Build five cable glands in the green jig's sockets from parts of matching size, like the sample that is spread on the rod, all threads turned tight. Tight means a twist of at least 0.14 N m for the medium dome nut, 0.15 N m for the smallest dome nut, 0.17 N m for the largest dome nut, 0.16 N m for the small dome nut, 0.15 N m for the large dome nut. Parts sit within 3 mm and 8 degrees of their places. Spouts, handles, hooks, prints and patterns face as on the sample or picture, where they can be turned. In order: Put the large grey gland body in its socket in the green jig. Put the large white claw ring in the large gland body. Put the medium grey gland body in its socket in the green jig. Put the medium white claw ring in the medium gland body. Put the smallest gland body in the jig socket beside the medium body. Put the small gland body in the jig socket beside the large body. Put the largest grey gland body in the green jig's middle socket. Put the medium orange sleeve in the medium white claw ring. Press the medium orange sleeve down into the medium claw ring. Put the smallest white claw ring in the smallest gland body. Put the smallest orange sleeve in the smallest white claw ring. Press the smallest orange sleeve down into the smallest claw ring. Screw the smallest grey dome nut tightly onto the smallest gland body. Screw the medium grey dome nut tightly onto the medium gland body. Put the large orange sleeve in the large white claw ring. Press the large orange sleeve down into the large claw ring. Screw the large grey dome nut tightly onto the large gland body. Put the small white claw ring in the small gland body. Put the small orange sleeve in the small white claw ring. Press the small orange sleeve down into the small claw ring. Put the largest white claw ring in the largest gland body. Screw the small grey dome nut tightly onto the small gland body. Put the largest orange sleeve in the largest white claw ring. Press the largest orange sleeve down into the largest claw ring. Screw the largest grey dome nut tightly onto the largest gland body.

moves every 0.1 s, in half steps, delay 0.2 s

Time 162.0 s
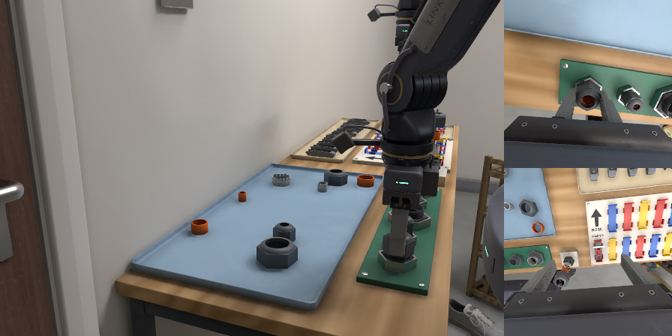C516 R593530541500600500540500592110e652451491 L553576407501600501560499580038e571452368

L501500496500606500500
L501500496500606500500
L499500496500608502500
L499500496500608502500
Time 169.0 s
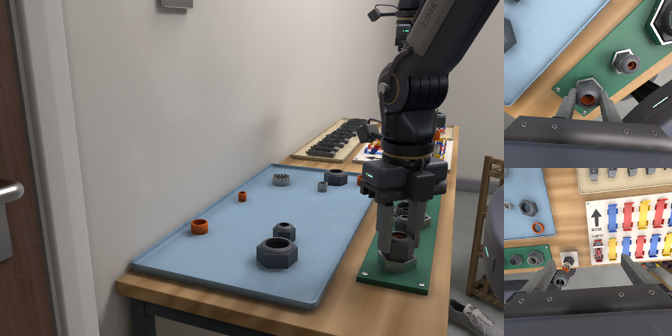C516 R593530541500600500540500592110e651451492 L553577407500600500600500505038e568454364

L502504498502604502500
L502504498502600502500
L502504498500586500500
L502504498500572500500
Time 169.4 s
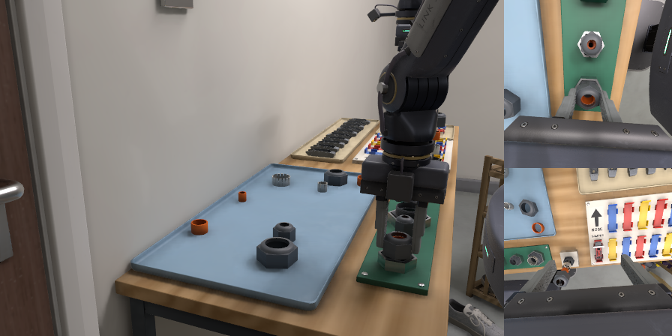C516 R593530541500600500540500592110e651451492 L553577407500600500576500435038e566455361

L502504498500550500500
L502504498500534500500
L502504498500518498500
hold
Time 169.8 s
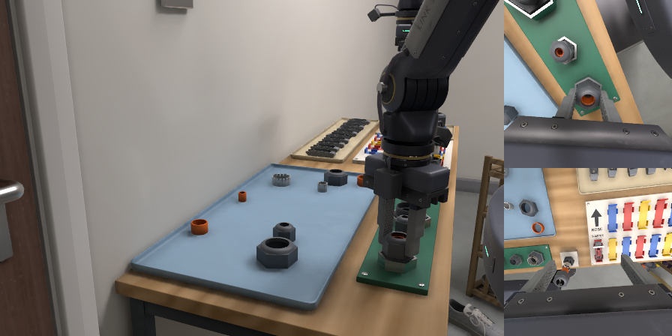C516 R593530541500600500540500592110e651451492 L553577407500600500552500415038e564456360

hold
L502504498500506500514
hold
hold
hold
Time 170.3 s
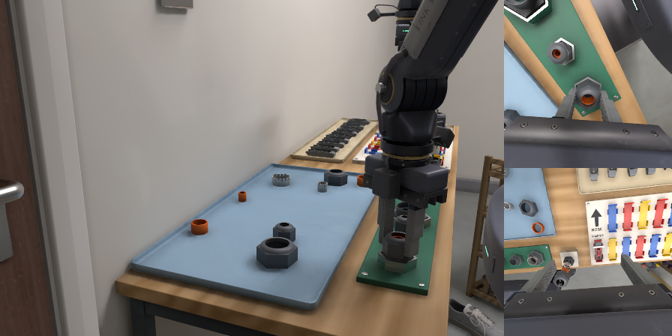C516 R593530541500600500540500592110e651451492 L553577407500600500551500414048e564457360

L502498500500494500500
L502498500500456500500
L502498500500414500500
L502500498500396500500
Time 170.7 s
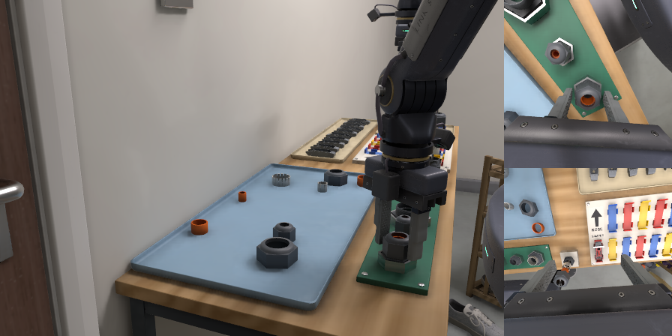C516 R593530540500600500540500592110e652451491 L553577407501600500556500417052e564456360

L502500498500392500500
L500500498500390500500
L500498500500390500500
L502498500500390498500
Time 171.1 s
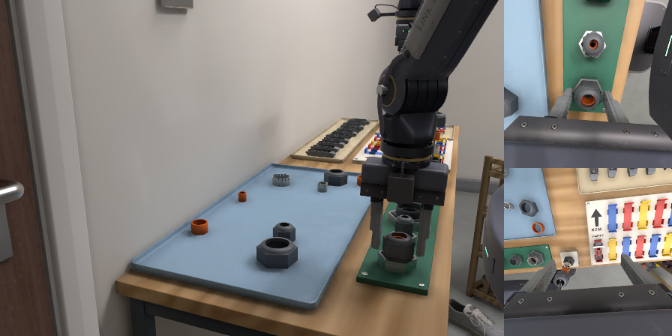C516 R593530540500600500540500592110e652451491 L553577407500600500598500480052e567455363

L502496498500398498500
L502476498500436500500
L496454501500478500500
L468450513500490502500
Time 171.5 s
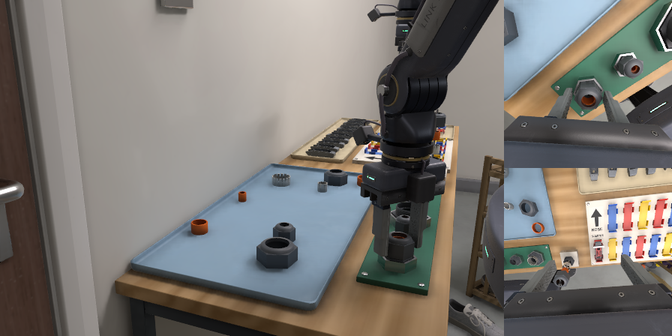C516 R593530541500600500540500592110e652451491 L553576407501600500585499553052e571453364

L434458529502486502500
L413476540502484502500
L402490544503482504492
L402498544503480504500
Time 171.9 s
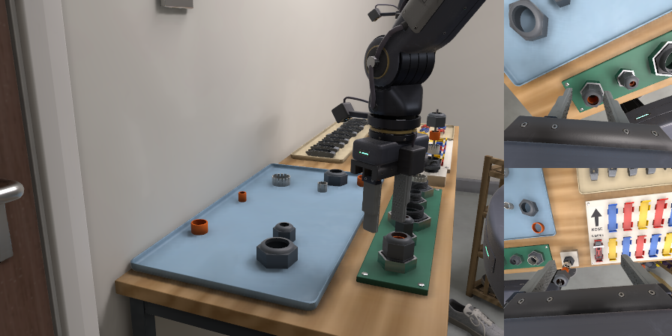C516 R593530540500600500540500592110e651451491 L543567411500600502578499562052e570453364

L401498542503480504500
L401498542503480504500
L401498542503480506500
L401500542503480506500
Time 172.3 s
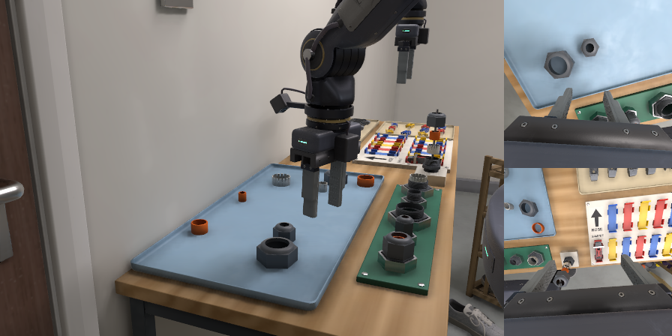C516 R593530541500600500540500592110e652451491 L521566421497600503568500573052e559458374

L400500544503478504500
L402502544503480504500
L400506544503480506500
L401512542503480506500
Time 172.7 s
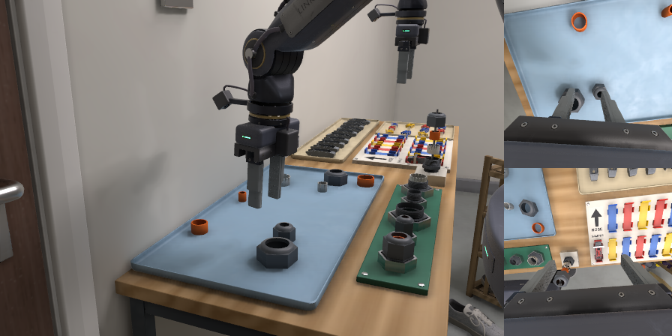C516 R593530541500600500540500592110e652451491 L499566431495600503556500583044e549467384

L409518539503482504500
L433526527503486504500
L462530514503490504500
L485518506502494502500
